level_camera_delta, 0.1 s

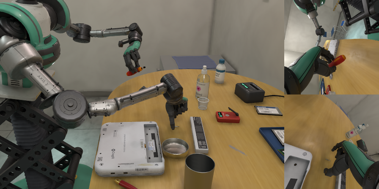R 124 545 895, 12 99 -3, 20 1 98, 48, tips 15 4 123, 15 90 126, 6 44 75, -10 40 66, -21 39 59. L -31 433 1167, 35 83 -44, 52 22 82, 14, tips 15 -32 124, 23 -62 125, 6 -60 125, -10 -42 56, -22 -42 51. Camera 574, 0 43 90, 100 0 0

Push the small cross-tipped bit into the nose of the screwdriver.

R509499499501490506488t500511486i500492487m500500499r500500500l499500499 L500500500500500500486t502484495i499509497m499507497r499499500l500500500
